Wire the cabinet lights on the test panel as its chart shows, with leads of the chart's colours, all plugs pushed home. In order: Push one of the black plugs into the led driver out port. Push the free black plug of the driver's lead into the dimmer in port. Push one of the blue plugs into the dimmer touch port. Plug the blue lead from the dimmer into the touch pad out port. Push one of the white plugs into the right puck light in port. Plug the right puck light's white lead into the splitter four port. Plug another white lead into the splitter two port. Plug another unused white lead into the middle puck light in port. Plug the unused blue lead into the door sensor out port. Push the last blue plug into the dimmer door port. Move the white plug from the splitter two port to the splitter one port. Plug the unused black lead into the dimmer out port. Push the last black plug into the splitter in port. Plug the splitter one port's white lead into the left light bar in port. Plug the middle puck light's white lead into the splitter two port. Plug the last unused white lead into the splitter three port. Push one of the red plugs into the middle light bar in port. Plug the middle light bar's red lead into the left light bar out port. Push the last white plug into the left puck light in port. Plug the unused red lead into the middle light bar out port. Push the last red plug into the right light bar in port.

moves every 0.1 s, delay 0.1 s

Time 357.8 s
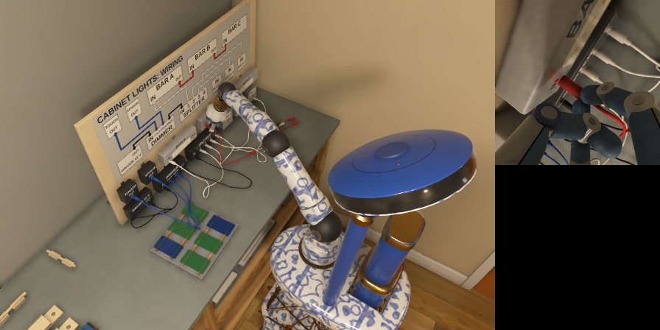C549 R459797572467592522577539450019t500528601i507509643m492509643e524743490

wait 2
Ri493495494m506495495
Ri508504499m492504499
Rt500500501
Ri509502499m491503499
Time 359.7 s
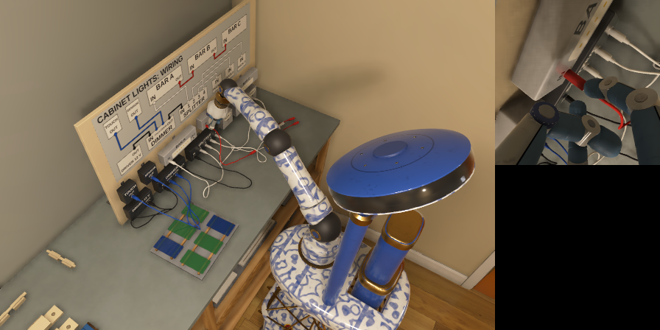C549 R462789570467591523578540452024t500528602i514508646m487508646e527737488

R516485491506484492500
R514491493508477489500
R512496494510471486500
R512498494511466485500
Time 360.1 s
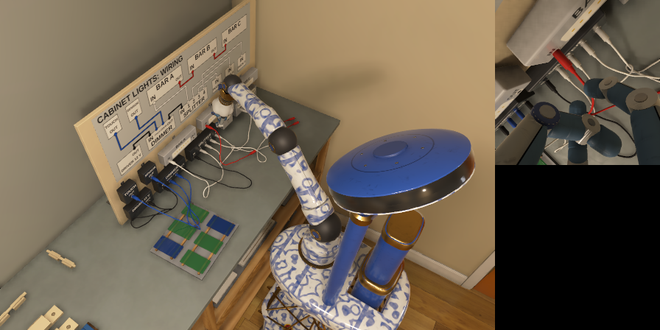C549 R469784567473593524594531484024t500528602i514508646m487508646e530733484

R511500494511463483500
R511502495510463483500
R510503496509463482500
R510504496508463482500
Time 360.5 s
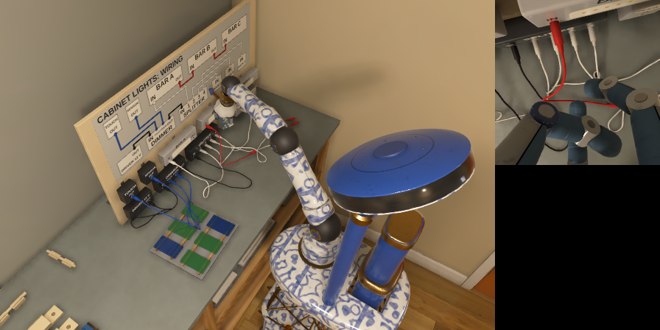C549 R474785565484595526592505539024t500528602i514508646m487508646e531731482

R509504495507462482500
R509504496506462482500
R510505496505462481500
R509506497503462481500
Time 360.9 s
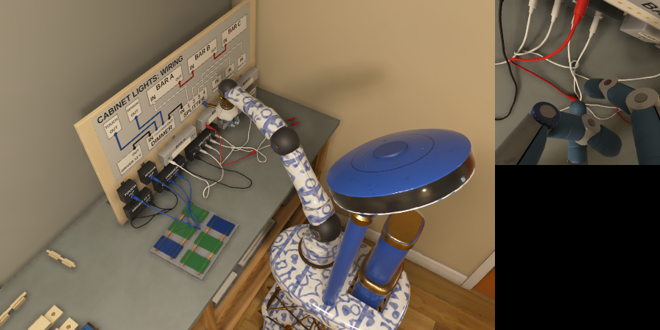C549 R478787563495596528555479581024t500528602i514508646m487508646e531730481

R509506497502462481500
R509507498501463481500
R509507497500463481500e502500502
R509507498499462480500e502501503
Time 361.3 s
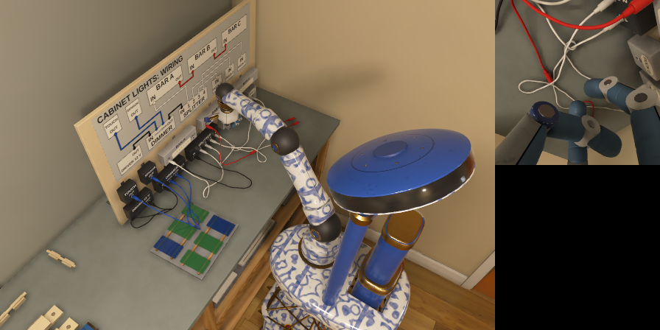C549 R482790562504595529505470595024t500528602i514508646m487508646e531730481

R509507499498462480500
R508508498497463480500
R508509498496464480500
R508509498495463480500
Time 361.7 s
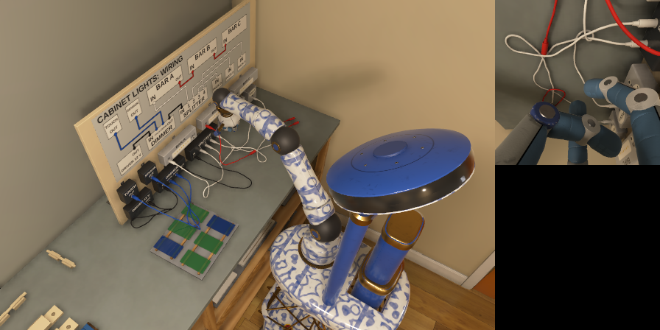C549 R486793561517593532440484579024t500528602i514508646m487508646e531730482

R508509499494463479500
R508509499493464479500
R508511499492465479500
R508512500491465479500
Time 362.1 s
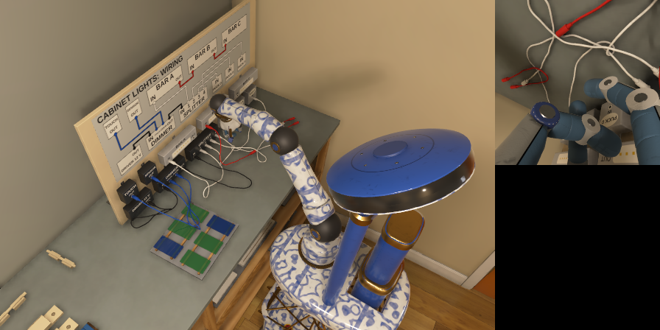C549 R490798561527590534408514536024t500528602i514508646m487508646e530732483

R508513500489465479500
R508514499488465479500
R508516499488466479500
R508517499488469479500
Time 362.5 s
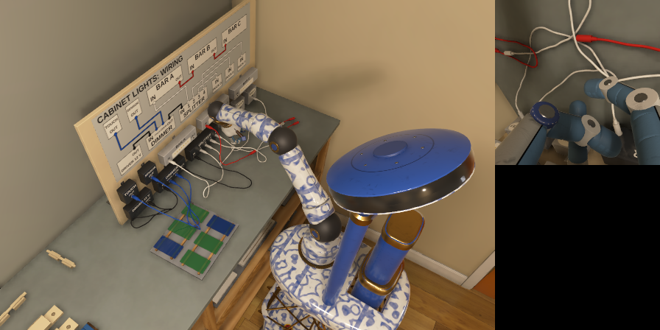C549 R494804561537586535412544483024t500528602i514508646m487508646e529734485

R507518499489474482500
R507520499491479486500
R508525499494486491500
R509530499496492494500
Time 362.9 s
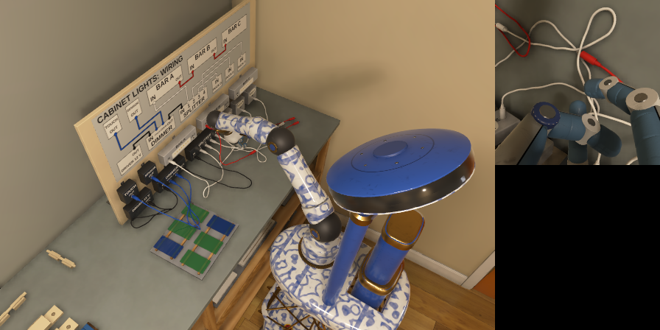C549 R497813561544582536433557452024t500528602i514508646m487508646e528736487

R507531499
R504527499
R502516499
hold
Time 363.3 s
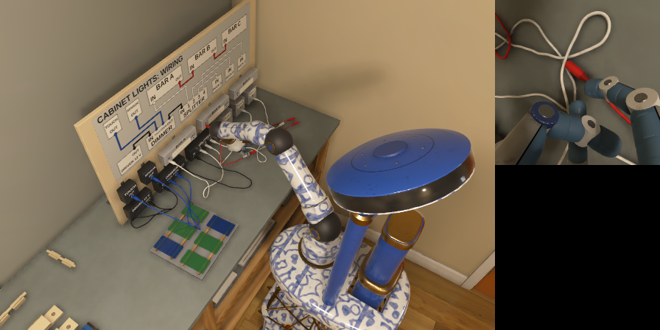C549 R499823560545582536436558449024t500528602i514508646m487508646e527739489

hold
hold
R500500500500499500500i497498500m503498500
hold
hold
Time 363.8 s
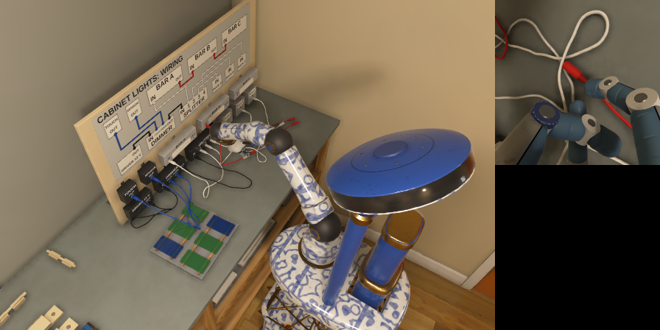C549 R499824560545582536437558448022t500528602i513507646m488507646e527738489

hold
hold
hold
Rt500500499
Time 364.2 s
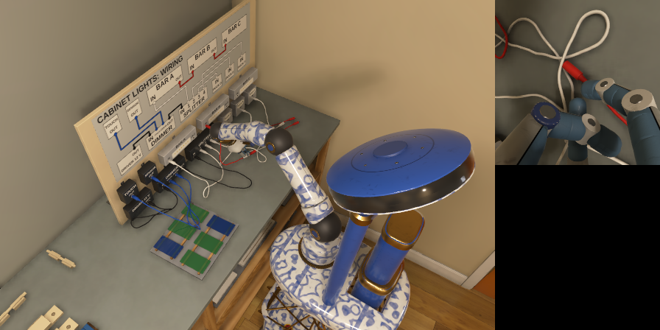C549 R499824560545582536437558448019t500528602i511506646m490506646e527738489

Rt500500498
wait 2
Rt500500501
hold
R501501501t500500502
R505506505500499500500e505502506
R509511509500498500500
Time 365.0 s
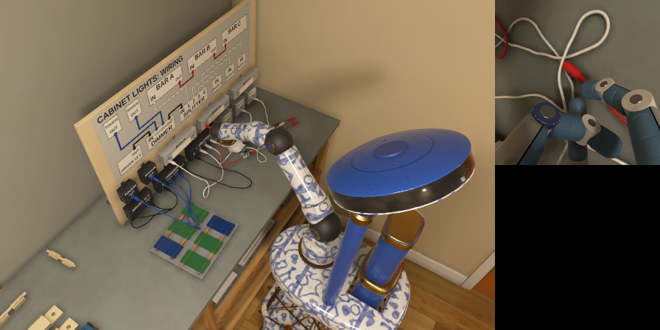C549 R499824561545582537437558448019t500528602i511506646m490506646e528739490

R509514510500498500500t500500498
R507514507
R504512505
R503510503
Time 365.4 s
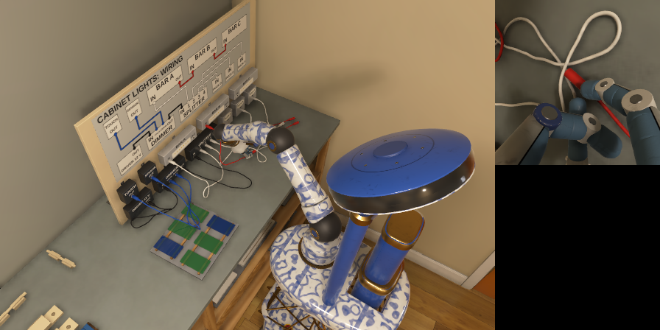C549 R503829564544582537438558447019t500528601i511506646m490506646e528740492

R502509502
R501508501t500500501
R500504500
Rt500500502i499500501m500500501
